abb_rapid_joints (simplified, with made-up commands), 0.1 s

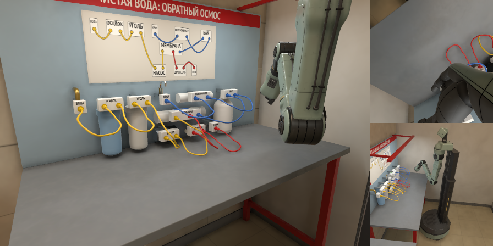R joints 61 0 134 4 -90 -146, 308 -454 283, 21 -95 -24, 39 30 -87, 47, tips 19 11 149, 20 102 150, 8 53 90, -13 48 80. Torso joints 733. Base. Camera -41 609 396, 64 -73 -24, -76 -65 -1
MoveAbsJ [61.1,0.4,134.2,4.0,-90.3,-146.0], v10, fine, tool0;
g_MoveTo 47.2;
Set_thumb [19.3,10.9,148.8];
Set_index [19.6,101.7,150.1];
Set_middle [7.6,52.8,89.6];
Set_ring [-13.4,48.5,80.0];
Set_torso [733.2];
Set_base [0.0,0.0,0.0];

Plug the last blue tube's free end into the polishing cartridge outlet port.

Stop;
